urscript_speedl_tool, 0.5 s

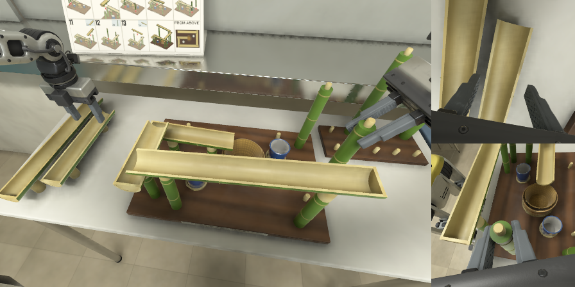R 239 262 231, -70 70 -14, -20 0 98, 25. L -367 428 438, 0 100 0, 99 0 -14, 64. Base. Head 8 52. Camera 512, 0 78 62, 100 0 0

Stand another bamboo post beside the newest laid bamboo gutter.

speedl(in_tool([0.002, -0.017, 0.052, 0.12, 0.01, -0.11]), a=5) # right
rq_move(255) # right
speedl(in_tool([0.000, 0.000, 0.000, 0.00, 0.00, 0.00]), a=5) # left
rq_move(107) # left
set_base([0.000, 0.000, 0.000])
set_head([0.00, 0.00])
